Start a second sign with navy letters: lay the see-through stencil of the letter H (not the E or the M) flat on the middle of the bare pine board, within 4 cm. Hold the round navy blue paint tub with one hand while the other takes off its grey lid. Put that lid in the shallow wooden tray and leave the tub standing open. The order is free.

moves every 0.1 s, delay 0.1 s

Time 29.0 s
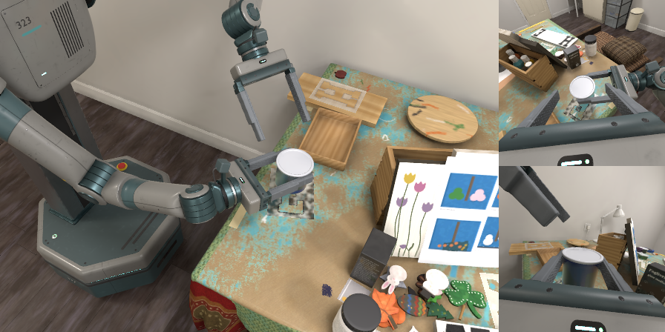C549 R535679409588505547547500412082e404703413 L525659417538567436414500449115e504598543

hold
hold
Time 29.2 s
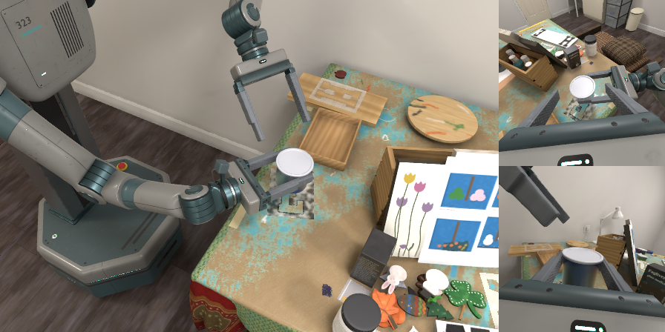C549 R535679409588503547547500412082e404703413 L525659417538567436414500449115e504598543

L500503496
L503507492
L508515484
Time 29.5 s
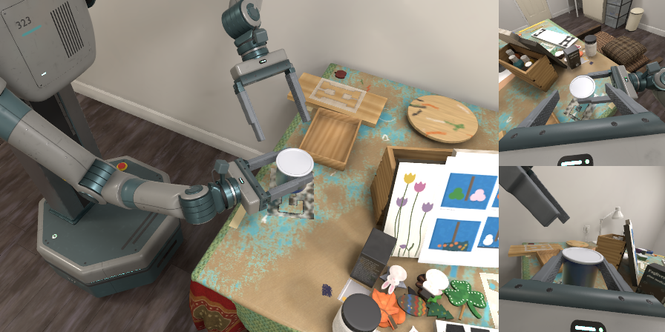C549 R535679409588503547547500412082e404703413 L525659416538567436414500449115e505598543

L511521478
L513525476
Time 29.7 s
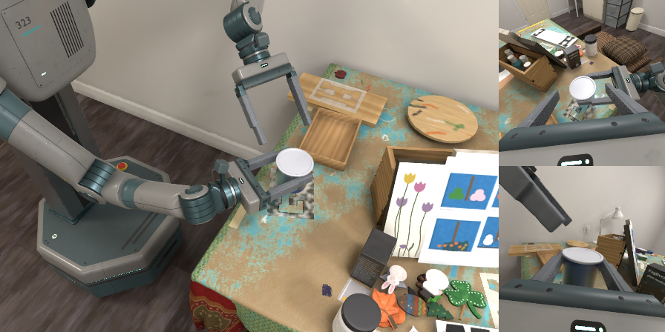C549 R535679409588504547547500412082e404703413 L526661414538567436414500449115e505600541

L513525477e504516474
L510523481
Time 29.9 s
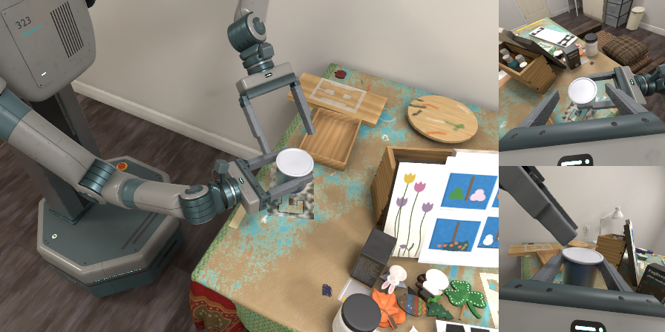C549 R535679409588504547547500412082e404703413 L528666410538567436414500449115e506603537

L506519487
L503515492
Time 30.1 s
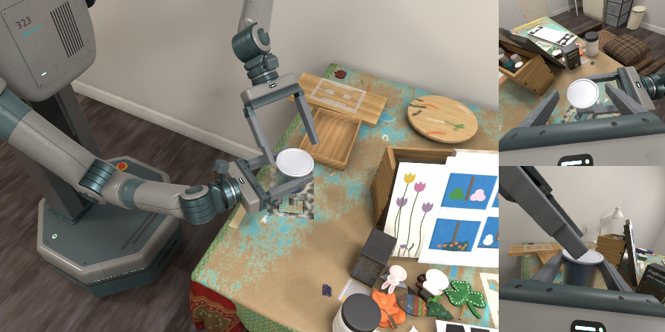C549 R535679409588504547547500412082e404703413 L531671406538567436414500449115e507606532

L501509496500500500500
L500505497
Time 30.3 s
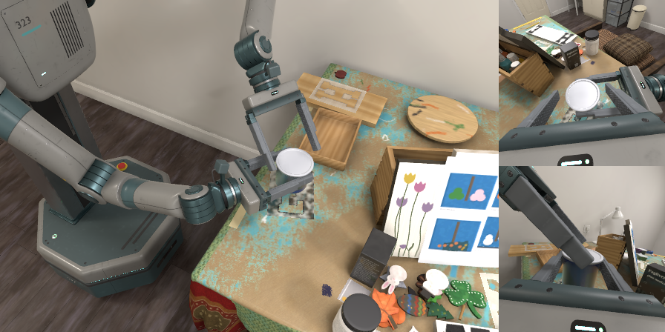C549 R535679409588504547547500412082e404703413 L532673405538567436414500449115e507607531

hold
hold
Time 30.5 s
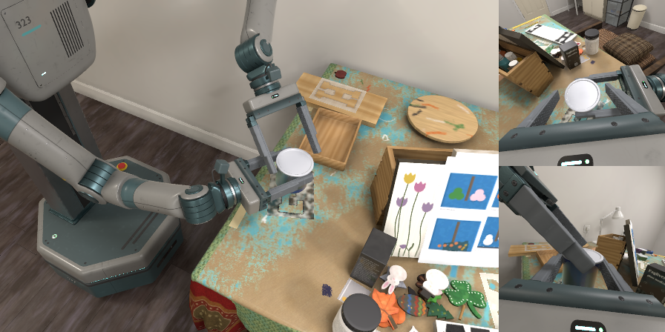C549 R535679409588504547547500412082e404703413 L532674405538567436414500449115e507608530

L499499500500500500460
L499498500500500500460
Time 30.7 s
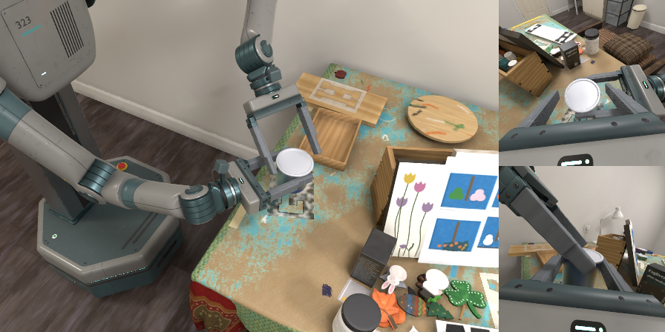C549 R535679409588504547547500412082e404703413 L532674405538567436414500449115e507608530

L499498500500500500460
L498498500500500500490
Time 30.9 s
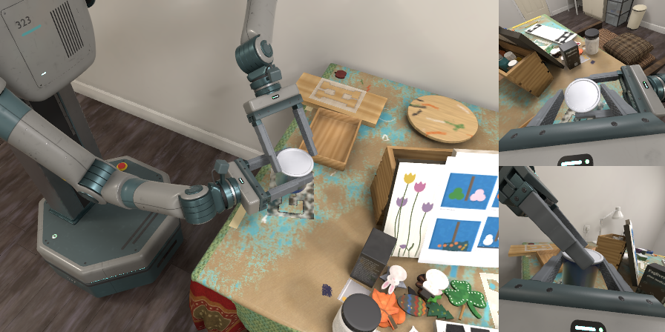C549 R535679409588504547547500412082e404703413 L532674405537567436414500449091e507608530

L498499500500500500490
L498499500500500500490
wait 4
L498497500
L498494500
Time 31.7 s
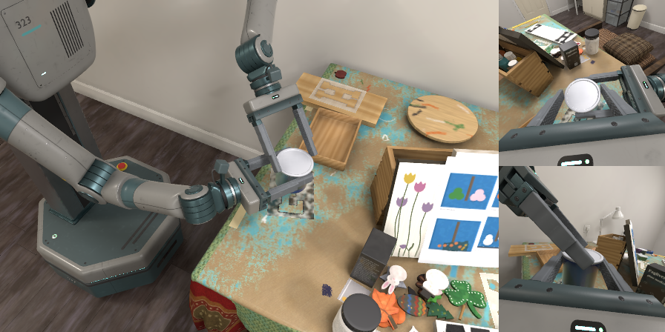C549 R535679409588504547547500412082e404703413 L532674405537567436414500449091e507608530

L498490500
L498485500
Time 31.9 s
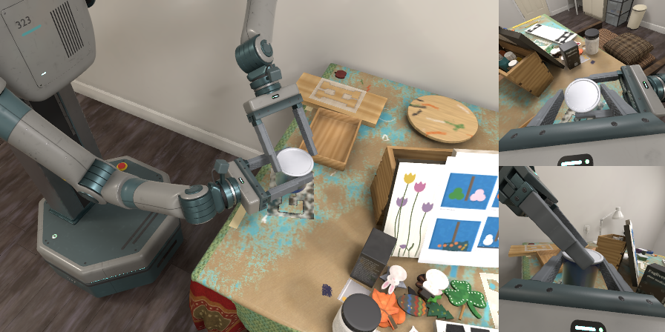C549 R535678409588503547547500412082e404703413 L532674405537567436414500449091e507608530

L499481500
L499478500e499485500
